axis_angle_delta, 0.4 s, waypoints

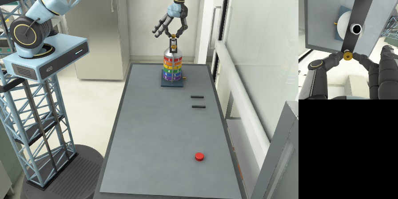R 514 584 262, -11 -7 -99, -80 -58 13, 24, tips 0 -26 175, 30 105 172, 0 21 177, -30 109 169. Base. Camera 1009 -757 787, -36 74 -57, 90 43 -1

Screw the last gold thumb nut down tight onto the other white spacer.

position: -0.1 -0.1 0.1; rotation: -0.01 0.00 -1.00 45.8; gripper: 0.9; thumb: 0.0 0.8 -0.2; index: 0.0 0.4 -0.2; middle: 0.0 -1.1 -0.4; ring: 0.0 -1.0 0.6
base: 0.0 0.0 0.0
